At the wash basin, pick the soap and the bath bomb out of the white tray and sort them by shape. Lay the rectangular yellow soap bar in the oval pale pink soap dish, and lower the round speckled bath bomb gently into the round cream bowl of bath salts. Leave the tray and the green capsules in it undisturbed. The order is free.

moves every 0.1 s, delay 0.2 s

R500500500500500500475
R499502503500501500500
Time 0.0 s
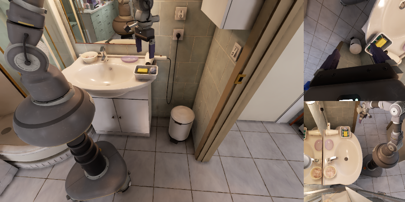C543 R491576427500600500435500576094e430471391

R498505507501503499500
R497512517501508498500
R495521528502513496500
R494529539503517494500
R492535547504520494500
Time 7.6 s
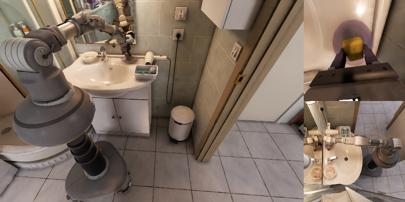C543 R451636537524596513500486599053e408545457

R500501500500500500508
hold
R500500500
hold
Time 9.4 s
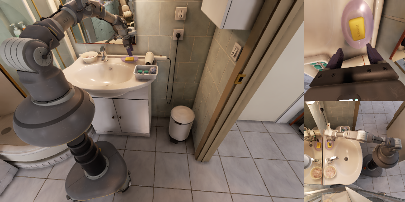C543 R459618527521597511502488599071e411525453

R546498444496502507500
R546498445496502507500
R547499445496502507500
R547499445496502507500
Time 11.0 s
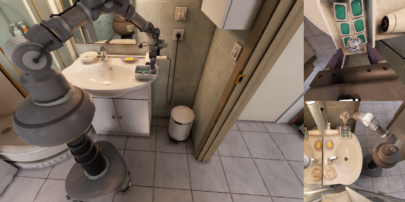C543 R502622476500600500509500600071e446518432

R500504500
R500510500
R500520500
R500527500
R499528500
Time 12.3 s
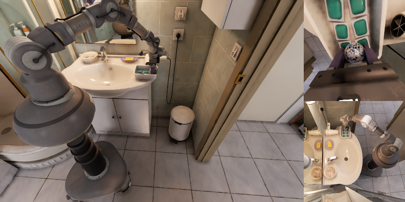C543 R502635476500600500509500600055e448527434

hold
R500498500500500500493
R500499499500500500504
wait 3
R499493500
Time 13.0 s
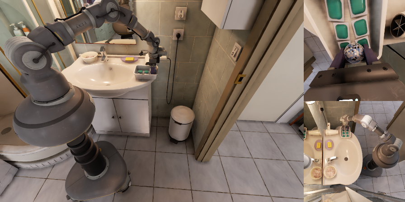C543 R502635476500600500509500600055e448527434

R499484500
R496469500
R490457501
R474452503501501500500
R456457505501502501500
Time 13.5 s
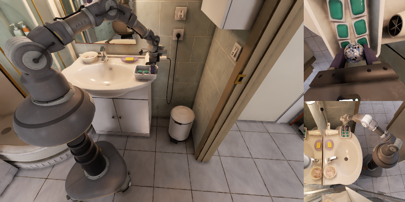C543 R502631476500600500509500600055e447524433

R439469506501503501500
R430481507501504502500
R426490507502504502500
R424495507502505502500
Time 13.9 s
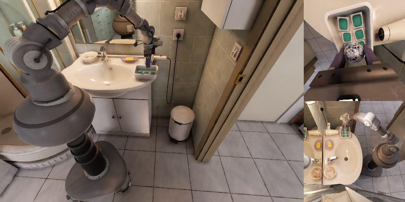C543 R491618478500600501510499599055e439509433

R424498507502505502500
R423498508502505502500
R424499508502505502500
R424498508502505502500
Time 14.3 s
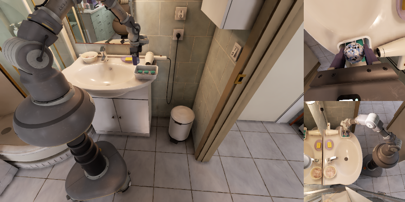C543 R468615480499600504515496599055e427498433

R424499507502504502500
R424498508503504502500
R425499508502504502500
R426498510502505502500
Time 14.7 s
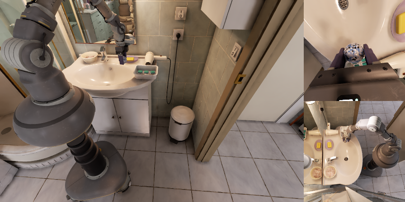C543 R444615483497600507521494598055e415492434

R426498514502505502500
R427498518503505502500
R428498523503505502500
R430499527502505502500
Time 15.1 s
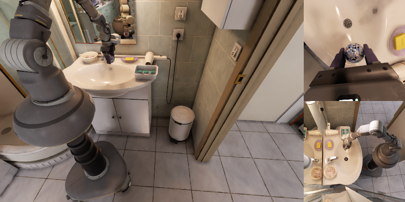C543 R421615486496599509526492596055e402489435

R432499533502505502500
R435499538502504502500
R438498544503504502500
R443498548503504502500
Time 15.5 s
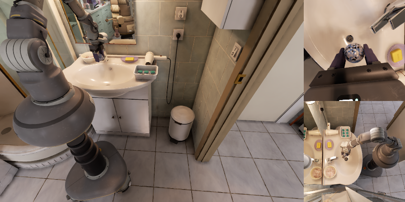C543 R399615494495599512531490594055e388490437

R447498554503505502500
R452499558503505502500
R457499562503505502500
R461500564503504502500
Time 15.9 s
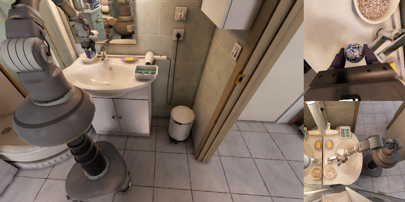C543 R380614509493599514536489593055e376496441

R465503564503504502500
R468508562503503502500
R475515550
R483521537
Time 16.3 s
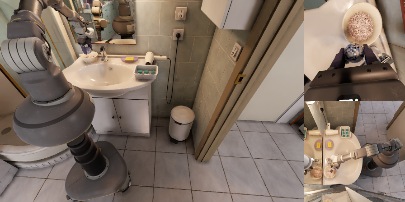C543 R367614528492598517541488591055e369510448

R491521521
R497517511
R500510504
hold
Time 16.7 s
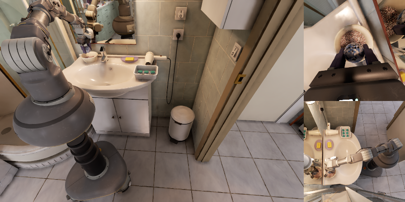C543 R360620542492598518542487590055e367527454

hold
hold
hold
R501504499
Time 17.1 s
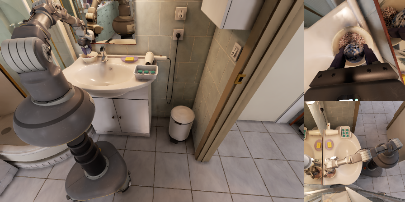C543 R360623543492598519542486589055e367530455

R501510499
R501518498
R501523498
R501523498
R501518499
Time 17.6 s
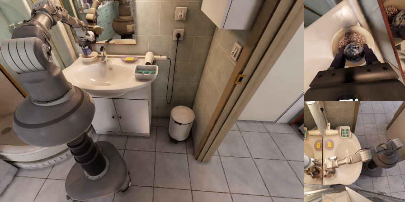C543 R360625543492598519542486590055e368532455

R500513500
R500509500
R500506500
R500504499500500500512
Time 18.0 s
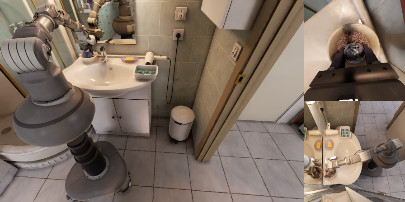C543 R360632542492598519542486590055e368536456

hold
hold
hold
hold
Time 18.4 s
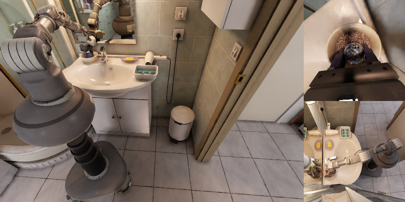C543 R360634543492598519542486590055e368537456

hold
hold
hold
R501494500
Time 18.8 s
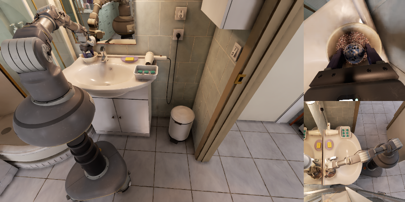C543 R360634542492598519542486590067e368537456

R501488499
R501475498
R501463495
R501452488
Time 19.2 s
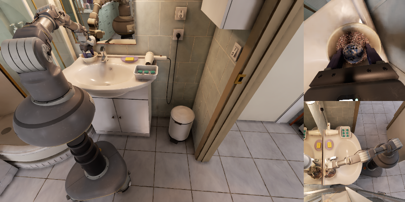C543 R360633542491598519542486590067e368536456

R502447478500500500527
R503450466
R503456458
R503466455
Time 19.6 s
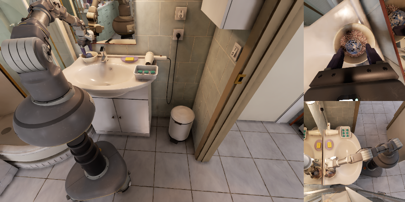C543 R360620540491598519542486589067e367524453

R502475459
R502483468
R501489478
hold
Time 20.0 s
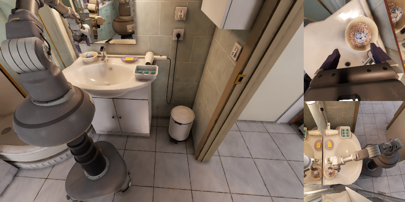C543 R361608527491598520543486589094e366504444

R500497494
hold
hold
hold
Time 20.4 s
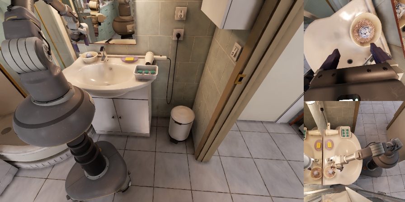C543 R361605521491598519542486589094e366499441

hold
hold
hold
hold
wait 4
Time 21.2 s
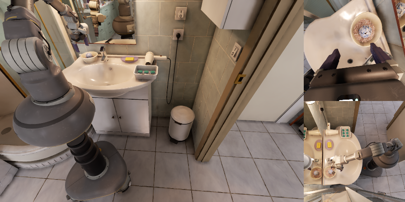C543 R361605521491598519543486589094e366499441

hold
hold
hold
hold
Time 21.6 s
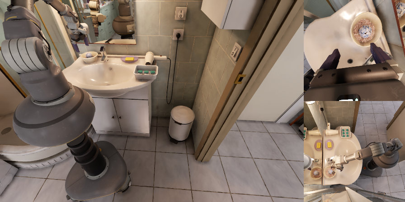C543 R361605521491598519543486589094e366499441

hold
hold
hold
hold
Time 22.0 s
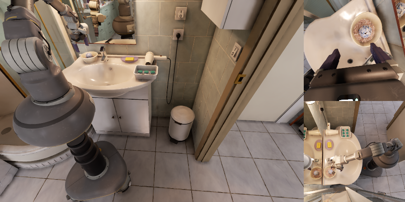C543 R361605521491598519543486589094e366499441

done
